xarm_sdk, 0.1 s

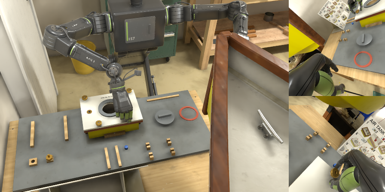R 539 -169 133, 0 -1 -100, 99 12 -1, 19, tips 15 23 125, 15 70 126, 6 44 73, -10 40 66, -22 39 58. L 497 295 191, 1 0 -100, -68 73 -1, 22, tips 15 -21 124, 15 -73 125, 7 -43 74, -10 -40 66, -21 -39 60. Base. Camera 1373 -309 1095, -69 18 -70, 25 97 1
right.set_servo_cartesian([539.4, -168.6, 132.9, -179.7, 0.4, 97.1])
right.set_gripper_position(169)
right.move_thumb(15.0, 23.1, 124.6)
right.move_index(15.3, 70.2, 125.8)
right.move_middle(6.2, 44.2, 73.0)
right.move_ring(-9.8, 40.4, 65.5)
right.move_little(-21.6, 39.3, 58.4)
left.set_servo_cartesian([497.0, 295.4, 191.0, -179.6, 0.2, -136.8])
left.set_gripper_position(197)
left.move_thumb(15.3, -20.9, 124.3)
left.move_index(14.9, -73.1, 125.4)
left.move_middle(6.7, -43.1, 74.3)
left.move_ring(-9.7, -40.1, 66.1)
left.move_little(-21.0, -39.4, 59.8)
base.move(0.0, 0.0, 0.0)

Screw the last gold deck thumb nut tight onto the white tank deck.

right.set_servo_cartesian([541.2, -168.6, 133.4, -179.9, -0.2, 115.6])
right.set_gripper_position(162)
right.move_thumb(14.8, 22.4, 124.6)
right.move_index(15.0, 70.5, 125.8)
right.move_middle(6.2, 43.2, 73.9)
right.move_ring(-9.8, 40.3, 65.4)
right.move_little(-21.6, 39.3, 59.7)
left.set_servo_cartesian([497.2, 295.5, 190.9, -179.6, 0.3, -136.8])
left.set_gripper_position(194)
left.move_thumb(15.0, -20.2, 124.3)
left.move_index(14.9, -72.8, 125.4)
left.move_middle(6.6, -43.1, 74.5)
left.move_ring(-9.7, -40.6, 65.5)
left.move_little(-20.8, -39.4, 59.9)
